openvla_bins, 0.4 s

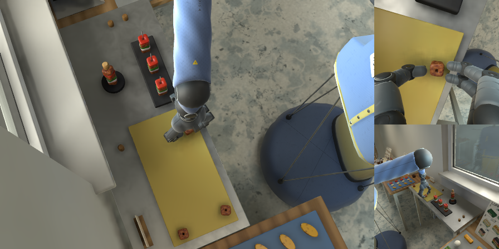R 4 16 1368, 0 28 96, 84 -52 16, 40, tips 0 -32 159, 15 30 160, -15 30 160. Base. Camera 1342, 0 -28 -96

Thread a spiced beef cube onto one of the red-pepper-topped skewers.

128 129 130 128 128 128 66 128 128 128 128 128 128 128 128 128 128 128 128
